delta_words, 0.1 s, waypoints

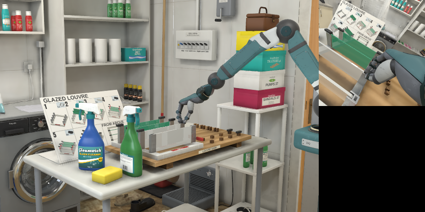R 108 366 1772, -25 95 -18, -74 -7 67, 8, tips 16 34 124, 22 58 125, 4 57 125. Base. Camera 520, 0 17 99, 100 -1 0

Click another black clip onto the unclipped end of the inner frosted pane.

R down 13 tipnear 1 close 8t502523491i498486494m500492496 B500500500
